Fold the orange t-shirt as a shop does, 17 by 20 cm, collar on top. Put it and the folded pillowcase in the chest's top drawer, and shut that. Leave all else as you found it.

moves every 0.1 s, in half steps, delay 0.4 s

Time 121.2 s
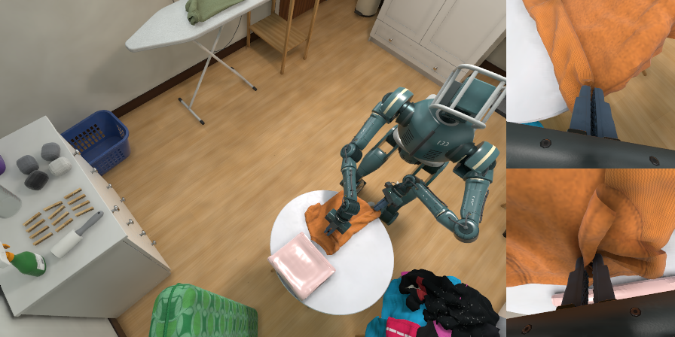C562 R601854345471591471569499427004e630812435 L666853377442572461507552585003e727793332

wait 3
R498500502495500495500
R499498504490500489500
R497498505483500484500
R495496505479500481500
R493496507476500478500
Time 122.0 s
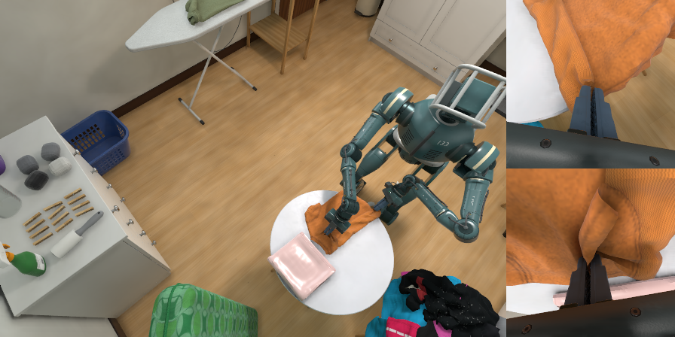C562 R600854345471591472569499427003e630812435 L666853377442572461507552585003e727793332

R495494509476500478500
R495496507476500478500e486520537
R495498507476500478500
R495500507476500478500
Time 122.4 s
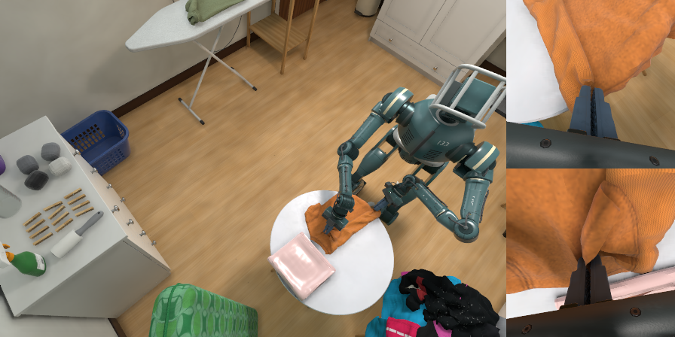C562 R600853346480590461568484428003e628815440 L666853377442572462507552585003e727793332

R497500507476500478500
R497502505476498478500
R497502507476498478500
R495500507481500481500
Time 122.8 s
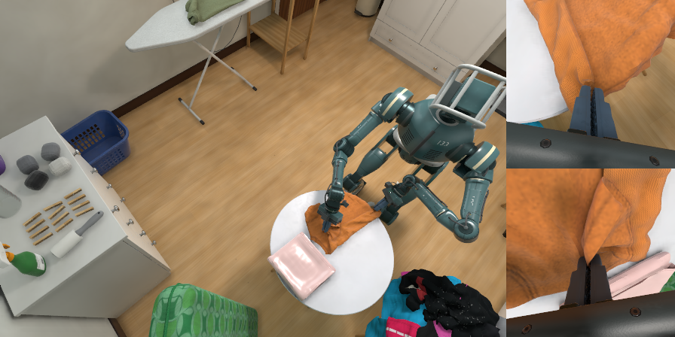C562 R599853348495584446563461433003e625820448 L666853377442572462507552585003e727793332

R497500505486500486500
hold
hold
hold
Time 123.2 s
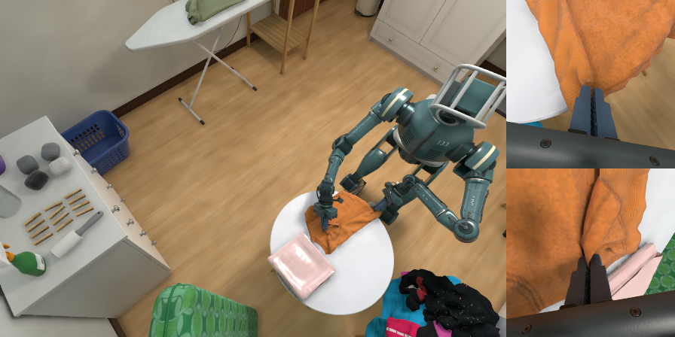C562 R598853349508573432555440442003e625825454 L666853377442572462507552585003e727793332

hold
R500500500500500500515
hold
hold
hold
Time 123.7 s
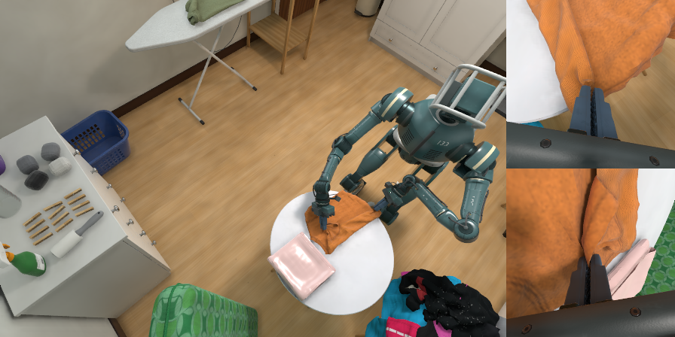C562 R597853350512568428551433446003e626826455 L666853377442572461507552585003e727793332

hold
hold
hold
hold
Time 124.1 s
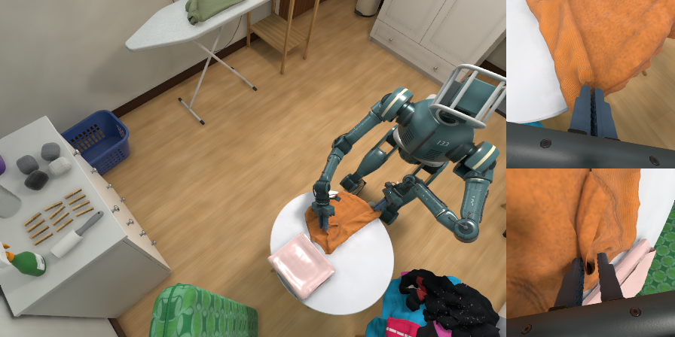C562 R597853350512568428551433446018e626826455 L666853377442572461507552585003e727793332

R496494511
R491488522500500500506
R485482535502500502500
R485478543505500505508
R487476543512500512500
R490476538519500519506
R492476536524500520500
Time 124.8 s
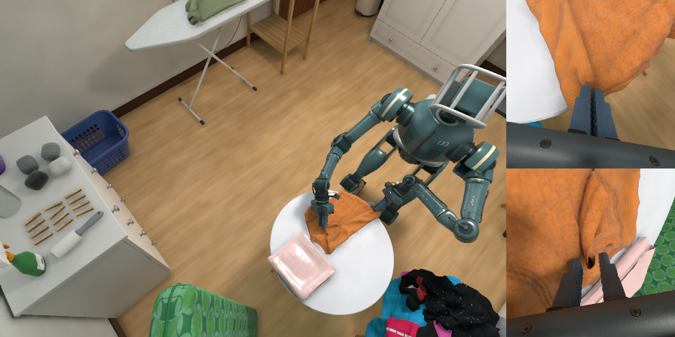C562 R596851352512568428551433446021e625827457 L666853377442572462507552585003e727793332

R492476536524502520506
R492476536524500522500
R492476536524500522505
R492476536524500520500
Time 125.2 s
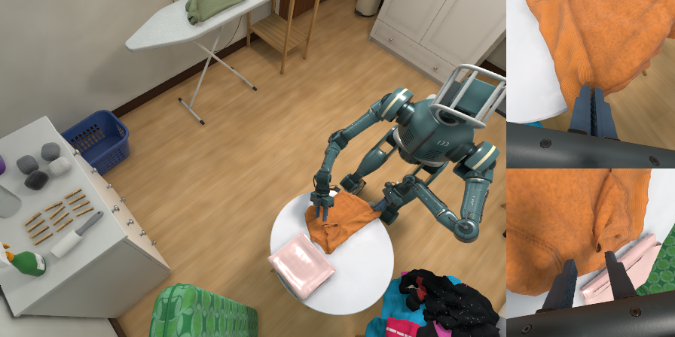C562 R594846362505576435558445440035e622826463 L666853377442572462507552585003e727793332

R492474536522500521503
R493480530519500517500
R495486521514500512500
R498492511
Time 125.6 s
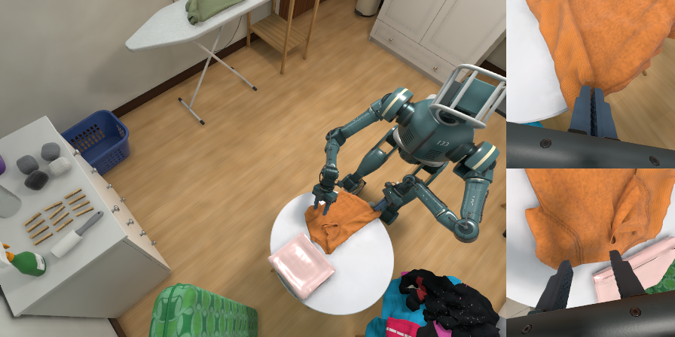C562 R592841369491586450565466432046e618822464 L666853377442572461507552585003e727793332

hold
hold
hold
R505504491502506502497
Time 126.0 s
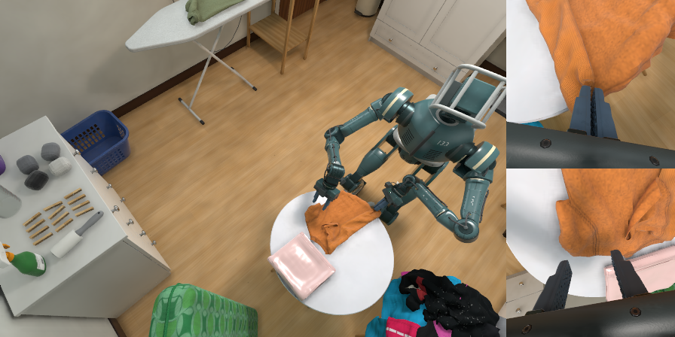C562 R590837375481590460567482428049e615818465 L666853377442572461507552585003e727793332

R513506482505512503500
R521510468507518507497
R524512462508524509492
R528512459508528509500
R528510459510528509496
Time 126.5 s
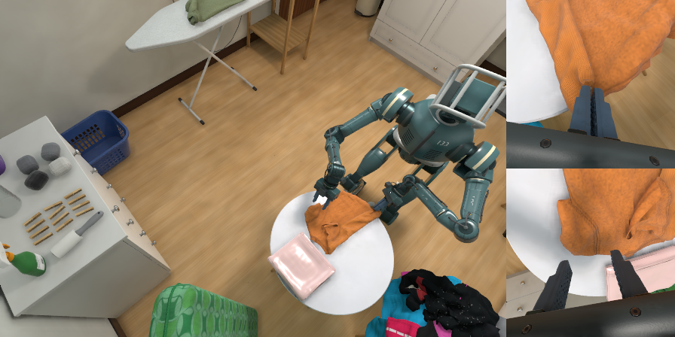C562 R591837375481590461566483427046e615818464 L666853377442572461507552585003e727793332

R528510459510526509500
R528512459508526509500
R524522464505520507500
R519532467505512505496
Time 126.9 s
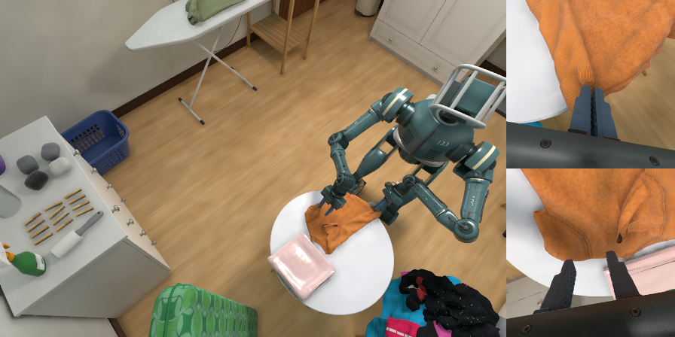C562 R596840367470591470554491417038e619817454 L666853377442572461507552585003e727793332

R510544474
R505548481
R500542490
R499532496
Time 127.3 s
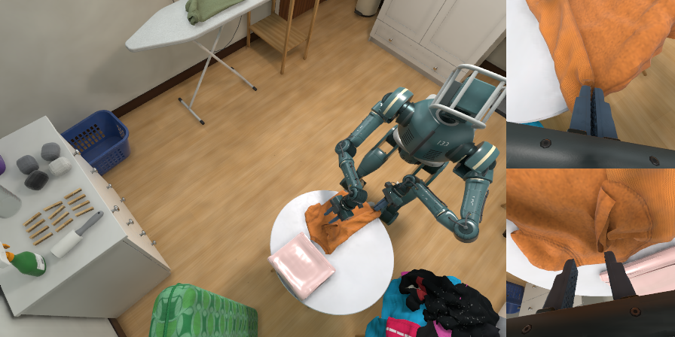C562 R601843359460590482539499408034e626814441 L666853377442572461507552585003e727793332

R500518500
R500506500
hold
hold
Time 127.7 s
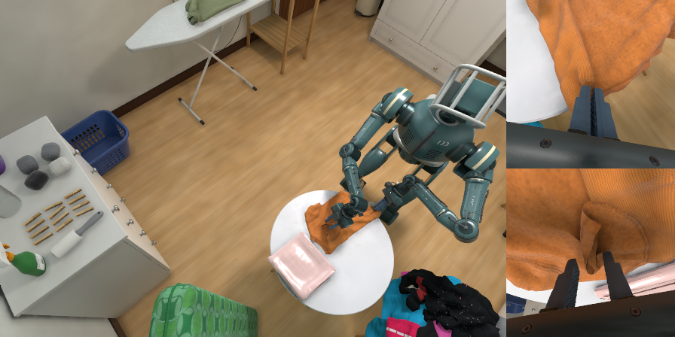C562 R603852354459590485536501407030e630815437 L666853377442572461507552585003e727793332

hold
R500500500500500500470
hold
hold
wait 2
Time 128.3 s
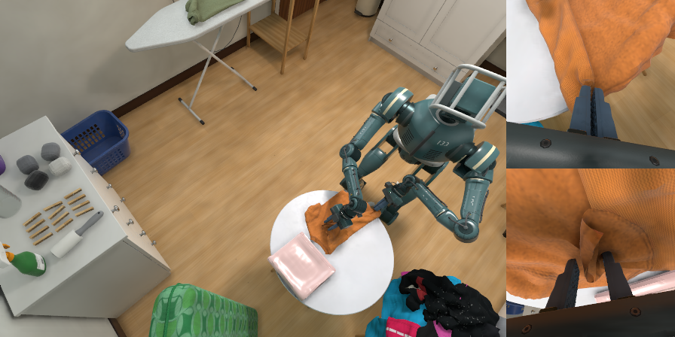C562 R603854354459590484537500407030e631816438 L666853377442572461507552585003e727793332

hold
hold
hold
R501492496495500497500e492496503
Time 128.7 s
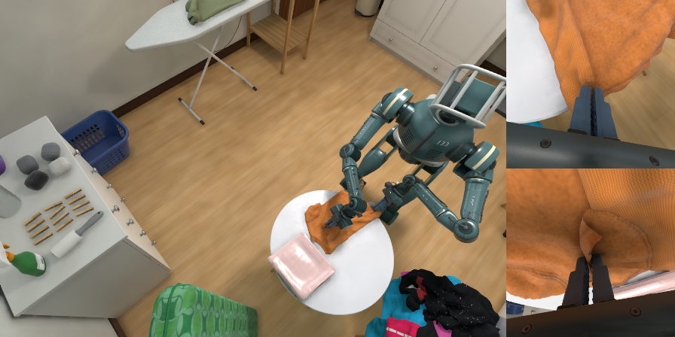C562 R603854354459590484537500407003e631816438 L666853377442572461507552585003e727793332

R505484493490500491500e489496506
R508476489486500486500
R512472486483500484500
R515472481483500484500
R520478476483500484500
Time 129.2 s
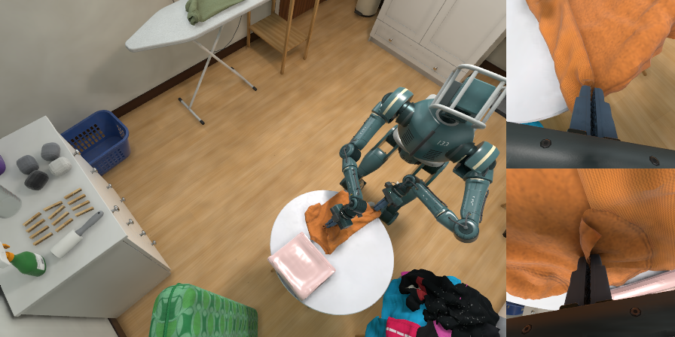C562 R603854354460590483537499407003e630816438 L666853377442572461507552585003e727793332

R524482472483500484500
R526484471483500484500
R526486471483500484500
R522488474483500484500
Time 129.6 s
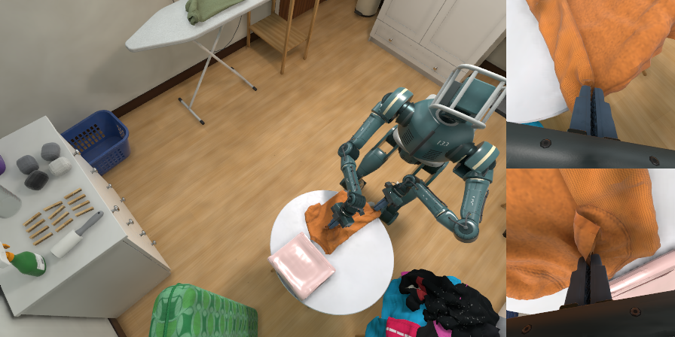C562 R605848351469591473536485408003e629816439 L666853377442572462507552585003e727793332

R508500487483500484500
R494512503481500483500
R486520514479500481500
R484522517479500481500
